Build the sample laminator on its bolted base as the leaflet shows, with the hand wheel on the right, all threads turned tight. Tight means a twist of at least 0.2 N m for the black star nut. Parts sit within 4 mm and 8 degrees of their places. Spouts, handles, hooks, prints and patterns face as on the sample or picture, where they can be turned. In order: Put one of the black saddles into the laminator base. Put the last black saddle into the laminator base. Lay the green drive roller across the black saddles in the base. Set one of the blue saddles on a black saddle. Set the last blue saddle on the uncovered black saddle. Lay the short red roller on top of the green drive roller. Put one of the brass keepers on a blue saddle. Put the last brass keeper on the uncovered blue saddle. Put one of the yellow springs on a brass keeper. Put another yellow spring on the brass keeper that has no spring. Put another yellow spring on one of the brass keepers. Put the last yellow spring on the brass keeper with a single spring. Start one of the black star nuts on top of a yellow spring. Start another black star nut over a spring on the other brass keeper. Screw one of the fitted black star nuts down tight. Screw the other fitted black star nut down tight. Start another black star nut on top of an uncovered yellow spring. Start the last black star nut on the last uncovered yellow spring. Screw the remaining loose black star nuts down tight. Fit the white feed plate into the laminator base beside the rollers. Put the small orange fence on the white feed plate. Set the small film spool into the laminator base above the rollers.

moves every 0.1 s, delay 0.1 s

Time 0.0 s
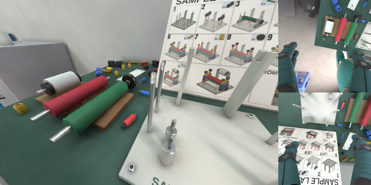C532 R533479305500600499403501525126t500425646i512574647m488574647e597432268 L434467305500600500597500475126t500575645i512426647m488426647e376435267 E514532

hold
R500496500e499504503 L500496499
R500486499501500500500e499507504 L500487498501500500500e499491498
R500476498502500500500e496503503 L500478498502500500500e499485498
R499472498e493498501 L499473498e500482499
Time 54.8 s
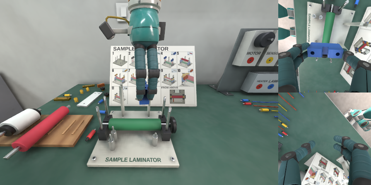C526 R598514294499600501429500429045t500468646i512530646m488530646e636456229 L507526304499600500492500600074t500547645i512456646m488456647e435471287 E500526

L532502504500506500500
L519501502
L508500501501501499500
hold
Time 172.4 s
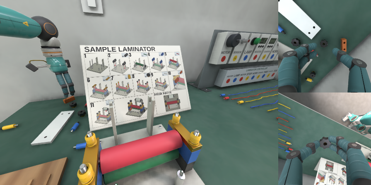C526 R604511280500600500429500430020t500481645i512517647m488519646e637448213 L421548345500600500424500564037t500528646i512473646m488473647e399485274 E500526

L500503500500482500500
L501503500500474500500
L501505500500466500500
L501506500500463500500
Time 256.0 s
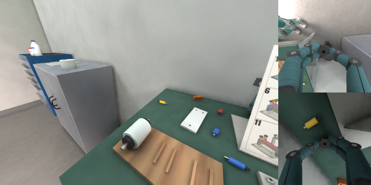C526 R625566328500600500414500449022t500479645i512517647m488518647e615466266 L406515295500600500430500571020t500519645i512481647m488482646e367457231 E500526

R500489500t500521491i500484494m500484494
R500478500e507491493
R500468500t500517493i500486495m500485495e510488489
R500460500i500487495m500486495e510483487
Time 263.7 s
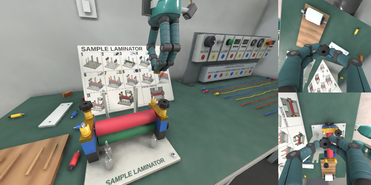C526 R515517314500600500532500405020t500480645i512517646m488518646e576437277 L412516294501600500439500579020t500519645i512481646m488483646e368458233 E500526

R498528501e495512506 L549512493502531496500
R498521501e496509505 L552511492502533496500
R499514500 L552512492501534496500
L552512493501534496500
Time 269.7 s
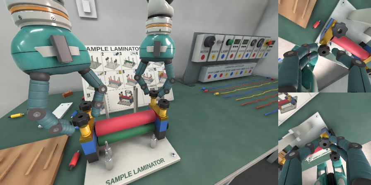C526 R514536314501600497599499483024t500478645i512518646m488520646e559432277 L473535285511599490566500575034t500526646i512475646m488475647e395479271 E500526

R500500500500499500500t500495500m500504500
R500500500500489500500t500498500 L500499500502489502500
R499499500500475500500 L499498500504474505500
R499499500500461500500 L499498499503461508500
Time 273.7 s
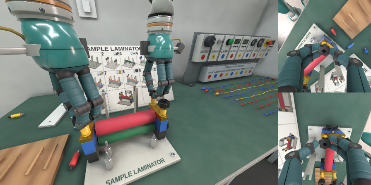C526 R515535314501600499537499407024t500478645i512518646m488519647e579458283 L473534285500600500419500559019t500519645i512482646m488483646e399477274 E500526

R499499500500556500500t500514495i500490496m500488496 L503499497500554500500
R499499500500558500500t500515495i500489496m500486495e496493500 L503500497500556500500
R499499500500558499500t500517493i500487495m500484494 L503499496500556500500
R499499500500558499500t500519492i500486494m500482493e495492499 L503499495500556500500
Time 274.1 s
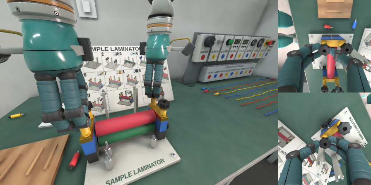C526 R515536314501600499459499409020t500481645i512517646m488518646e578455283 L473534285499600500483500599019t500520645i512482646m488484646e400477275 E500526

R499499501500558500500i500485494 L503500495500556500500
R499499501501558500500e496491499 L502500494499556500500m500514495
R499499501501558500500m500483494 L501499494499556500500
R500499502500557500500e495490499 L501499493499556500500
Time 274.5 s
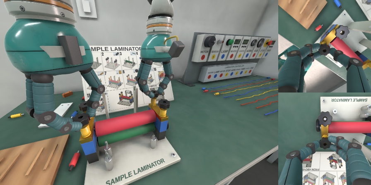C526 R515536314501600498404501473019t500481645i512516646m488518646e576452283 L474534284499600501560500580019t500520645i512482646m488485646e400477275 E500526

R500499502500558500500 L501500493499557500500
R500499502501558499500 L500500493499557500500
R500499502501558499500e494490497 L499500493499556500500e497496498
R501499502500558499500 L498500493499556500500
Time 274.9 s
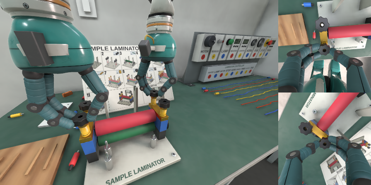C526 R514535314500600498417502555019t500480645i512516646m488517646e575448282 L473534284499600502600501510019t500519645i512482646m488485646e399476275 E500526

R501499502500558499500i500487495e493488497 L497500494499556501500i500516494m500514494
R502500501501558499500 L497500494499556501500
R502500501501558499500e493487496 L496500495499556501500
R502500501500558499500 L496500496499556501500
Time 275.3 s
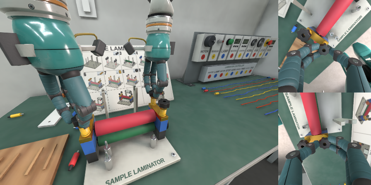C526 R514535314500600498488502599019t500480645i512515646m488517646e571443281 L473534283500600502575501434019t500518645i512480646m488483647e398475274 E500526

R502500501500558499500e490488496 L495500497500556501500
R502500500500558499500 L495500498500556501500t500482492i500518493m500517493
R502500500500558499500e488486495 L496500499499556501500
R502500500500558499500 L496500500499556501500
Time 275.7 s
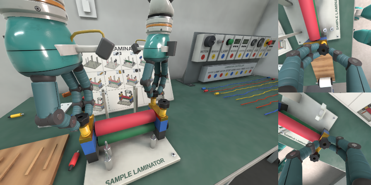C526 R514536314500600499568501574019t500480645i512515646m488517646e567438279 L472534284501600502502502400019t500517645i512480646m488482647e398475274 E500526

R502500499500553499500 L497500500500556501500
R501500499500546499500t500518493i500489496m500485495e487489494 L498500500500555501500
R501500499500531499500t500508497i500495498m500493498 L498500501500551501500
R501500499500514500500t500499500i500501500m500501500 L499500500500544501500t500484493i500517494m500516494
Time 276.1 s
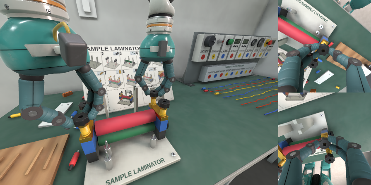C526 R514536314500600499600500504019t500480645i512515646m488517646e562433277 L472534284501600501428501431019t500517645i512480646m488482647e398475274 E500526

Rt500498500i500502500m500501500 L499500500500530501500t500493498i500508498m500507498
Rt500497500i500503500m500503500 L499499500499514500500t500501500i500499500m500499500
Rt500497500i500504500m500504500 Lt500501500i500498500m500498500
Rt500496500i500507500m500506500 L499500499500501501500t500502500i500497500m500497500
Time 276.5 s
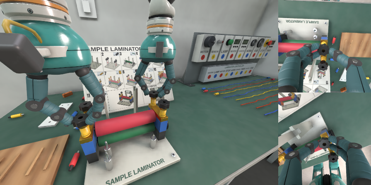C526 R514536314500600499600500492024t500477645i512517646m488519647e561432277 L472534284500600500405500469021t500519645i512480647m488481647e398475273 E500526

Rt500496500i500507501 Lt500503500i500497500m500497500
Rt500499500 Lt500506500i500495500m500494500
L500500500i500495500m500494499
R500500500500493500500m500501500 L500500500500493499500t500504500i500498500
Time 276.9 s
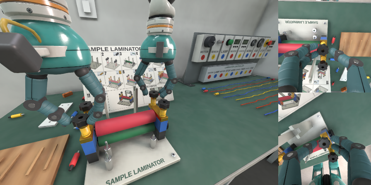C526 R515536314500600499600500492034t500473645i512524646m488524647e561432277 L472534284500600500405500470029t500522645i512475647m488477647e398475274 E500526

R500500500500479500500 L501500500500480499500i500501500m500499499
R500500500500465500500 L501500499500466500500m500501500
R500499501500454500500e510509504 L501500499500454500500e501498502
R500499501500448500500 L501500499501448500500
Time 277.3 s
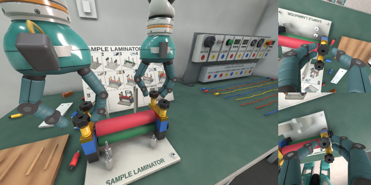C526 R515536314500600499598500521034t500474645i512525647m488525647e564435278 L472534284500600500417500445035t500526645i512474647m488473646e398476274 E500526

R499500500500446500500 L501500499501446500500
R500499500500446500500e510511504 L502499500500446500500
R500500500499446500500 L502500501500446500500
R500500500499445500500e508511503 L501501501501445500500
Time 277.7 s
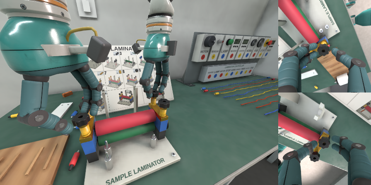C526 R515535314501600499553500584034t500474645i512525647m488525647e568439280 L473534284500600501481501402034t500526645i512474647m488474647e399475274 E500526

R500500500500445501500 L500501501501445500500
R499499500500445501500e507509502 L500500500500446499500e501498500
R500501500499446500500 L500500500500446499500
R500500500500446500500e505509502 L500500500501445500500
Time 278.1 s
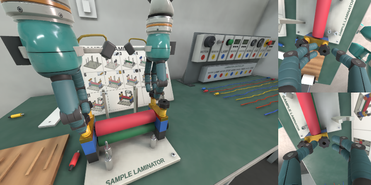C526 R514536314501600499475501597034t500474645i512525647m488525647e572444281 L473534284499600502558502419034t500526645i512474647m488474647e399476275 E500526

R500500500500445500500 L500500500500445500500
R500500500500445500500e504508502 L500500500500446500500
R500500500500446500500 L500500500500446500500
R500499500500445500500e505507502 L500500501501446500500
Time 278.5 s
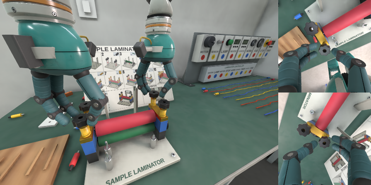C526 R514536314502600499412502548034t500474645i512525647m488525647e574448282 L473534284498600501599502487034t500526645i512474647m488474647e400476275 E500526

R500499500500445500500 L500500500501446500500
R500501500499446500500e503508501 L500500500500445500500e501499500
R500500500499446500500 L500499500500445499500
R500500500500445500500e503506501 L500500500501446500500
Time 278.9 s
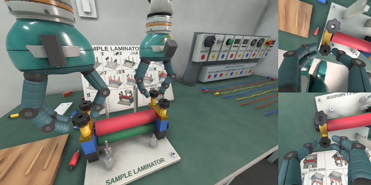C526 R515535314502600500405502468034t500474645i512525647m488525647e576452283 L473534284497600500577502563034t500526645i512474647m488474647e400477275 E500526

R500502500500445500500 L500501500500446500500
R500500500500445500500e504506501 L501500500500446500500
R500499500500445500500 L500499500500446500500
R500500500500446500500e503505500 L500500500500446500500
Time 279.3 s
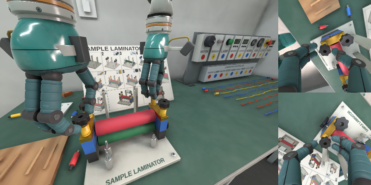C526 R514535314502600500459501409034t500474645i512525647m488525647e578455283 L473534284498600500507500600034t500526645i512474647m488474647e400477275 E500526

R500500500499446500500 L500500500501445500500
R500500500499448500500e503505500 L500500500501448500500
R500500500500454501500 L500501500500455500500e498498499
R500499500500466501500t500504500i500495500m500495500 L500500500500466499500t500495500i500505500m500505500
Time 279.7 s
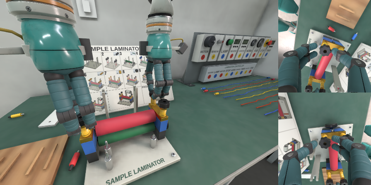C526 R514536314501600500536499407034t500474645i512525647m488525647e579457284 L473534284499600500434499575034t500526645i512474647m488474647e400478275 E500526

R500500500500482500500 L500500500500482500500
Rt500504500i500495500m500495500 Lt500495500i500505500m500505500
Rt500504500i500495500m500495500 L500500500t500501500i500505500m500505500
Rt500504500i500495500m500495500 Lt500501500i500505500m500505500
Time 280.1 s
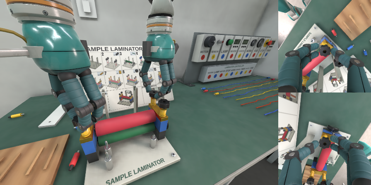C526 R514536314501600500564500423026t500477645i512521647m488521647e579459283 L473534284499600499413499550027t500523646i512479647m488479647e400478275 E500526

Rt500499500i500495500m500499500 Li500505500m500505500
Rt500501500i500499500m500499500 Li500505500m500505500
R500500500500506500500t500509497i500494498m500493498 L500500500500506500500i500505500m500500499
R500500500500520500500t500517494i500489496m500487496 L500500500500520500500t500496499i500502499m500503499
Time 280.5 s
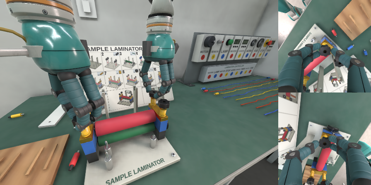C526 R514536314501600500564500423024t500477646i512518647m488520647e579458284 L473534284499600499414500551024t500524646i512483647m488483647e399478275 E500526

R500500500500535500500e498495500 L499500500500535500500t500487496i500508497m500508497
R500500500500546499500t500516494i500489496m500487495 L499500500501546500500t500480492i500513494m500514495
R500500500500552499500 L500500500501552500500t500484494i500511495m500512496
R499500500500555500500t500516494i500488496m500487495e496493499 L500500500500554500500t500484494i500512495m500513495
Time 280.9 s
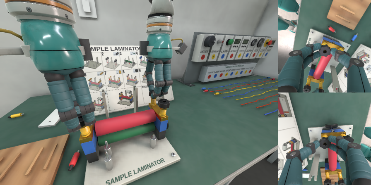C526 R515535314501600500522499403020t500480645i512516647m488518647e579457283 L473534284499600500446499584021t500522645i512485647m488484646e399478275 E500526

R499500500500555500500t500518493i500487495m500485495 L501500500500554500500t500482493i500513495m500515495
R499500500500555500500t500520492i500485494m500484494 L501500500500554500500t500480492i500515494m500516494
R499500501500555500500t500521491i500484493m500483493e496493499 L501500500500555500500t500479492i500516494
R499500501500554500500i500484494 L501499500500555500500m500516494
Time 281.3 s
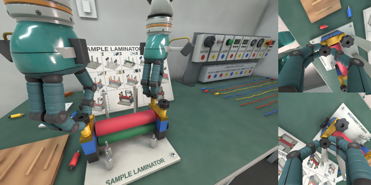C526 R515536314502600499444500417020t500480645i512516646m488518647e577455283 L473534284499600501523500597020t500522645i512485646m488484646e399478275 E500526

R499500501500554499500 L501499499500555500500
R499500501500555499500e495491499 L501500499500554499500
R499499502501555500500 L501500499500554499500
R499500502501555500500 L501500499500555500500
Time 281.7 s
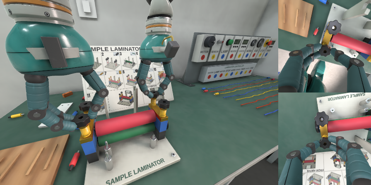C526 R515536314502600498401501484019t500481645i512516646m488518646e576451283 L473534284499600501587500550019t500521645i512485646m488484646e399477274 E500526

R500500502500555500500e495491498 L501500499500555500500
R500500502500555499500 L501500499500555500500
R500500502500554499500 L501500498500554500500
R501500502501555500500e495490498 L500500498500554500500
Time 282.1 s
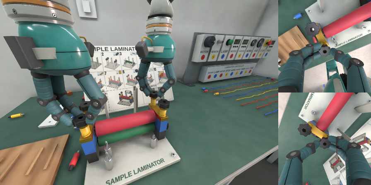C526 R514536314501600497421502561019t500480645i512516646m488517646e574448282 L473534285500600502596501471019t500521645i512485646m488484647e399477274 E500526

R501500502501555500500 L500500498500555500500
R501500502500555499500 L500500498499555500500e499496500
R501500502500555499500e492488497 L500500499499555500500
R501500502500555499500 L500500499500555500500
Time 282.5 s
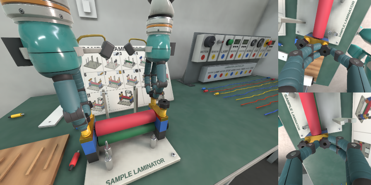C526 R514536314500600498491502600019t500480645i512516646m488517646e572444281 L473534285501600501544501410019t500521645i512485647m488484647e399476274 E500526

R502500501500555499500e491488496 L500500499500554500500
R502500501500555500500 L500500499500554500500
R502500501500555499500e489487495 L499500499500554500500
R501500500500554499500 L499500499500554501500
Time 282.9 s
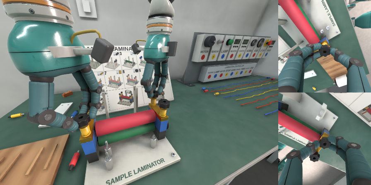C526 R514536314499600499567502575019t500480645i512515646m488517646e568439279 L473534284501600501465501406019t500521645i512485647m488484647e399475274 E500526

R501500500500551499500 L500500499500552501500i500517493m500518493
R501500500500546500500e487488495 L500500500500546500500
R501500500500535499500t500512496i500492497m500491497 L500500500500534500500t500489496i500509496m500510496
R501500500500518499500t500501500i500499500m500499500 L500500500500518500500t500499500i500501500m500501500
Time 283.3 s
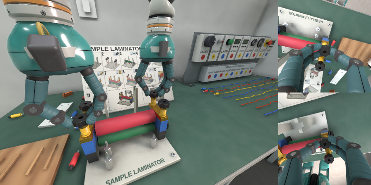C526 R514536314499600499600501508019t500480645i512515646m488517646e562433277 L473534284501600500410500456019t500521645i512485647m488484647e399475274 E500526

Rt500499500i500501500m500501500 L500500500t500501500i500498500m500499500
Rt500498500i500503500m500502500 Lt500502500i500497500m500497500
R500500499500500500500t500497500i500504500m500504500 Lt500503500i500496500m500496500
Rt500495500i500508500m500506500 Lt500505500i500491500m500492500
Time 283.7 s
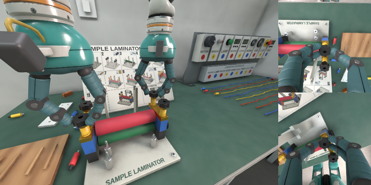C526 R514535314500600500600500492023t500477646i512517647m488519647e561432277 L473534284501600500404500471024t500523646i512483647m488482647e399475274 E500526

R500500500t500495500i500509500 Lt500505500i500491500m500492500
R500500500500497500500t500498500i500506500 L500500500500498500500t500501500i500494500m500495500
R500500500500485500500 L500500500500485500500i500498500
R500500500500471500500 L500500500500469500500
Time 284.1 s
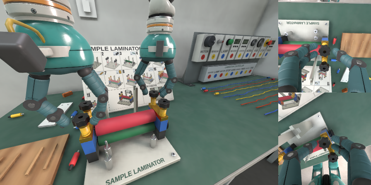C526 R514535314500600500600500494035t500473646i512525647m488524647e561432277 L473534284500600500405500470036t500528646i512475647m488474647e399475274 E500526

R500501500500458500500 L500499500500455500500m500501500
R500500500500450501500e512511505 L500500500500447500500e500497499
R500500500500446501500 L500500500500443500500
R500500500500445500500 L500499500500442500500
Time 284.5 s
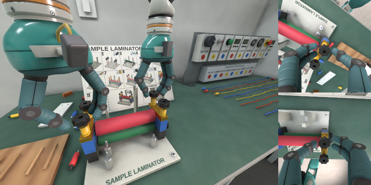C526 R514536314500600499587501549035t500473646i512526647m488525647e566436279 L473534284501600500440501420035t500526646i512474647m488475647e398475274 E500526

R500501500500446500500e509513505 L500500500500442500500
R500500501500446500500 L500500500500443500500
R500500500500445500500e507510503 L500500500500443499500
R500500500500445500500 L500500500500442499500
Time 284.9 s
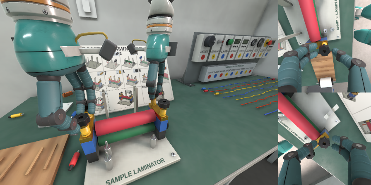C526 R514536314500600499523501597035t500473646i512526647m488525647e570442281 L473534284500600501521501402034t500526646i512474647m488475647e399476274 E500526

R500500500499445500500e505510503 L499500500500442500500
R500501500499446500500 L500501499500442500500e502499501
R500500500500446500500 L500500500500442500500
R500499500500445500500 L500499500500443500500
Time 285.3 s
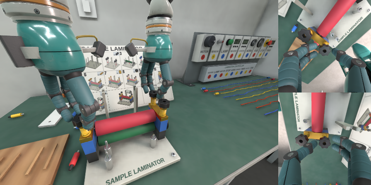C526 R514536314501600498445502583035t500473646i512526647m488525647e573446282 L473534284500600502588501453034t500526646i512474647m488475647e399476274 E500526

R500500500500445500500e505508502 L500501500500443500500
R500500500500446500500 L500501500500442500500
R500500500500445500500e504506501 L500500500500442500500e501499501
R500500500499445500500 L500499500500442500500
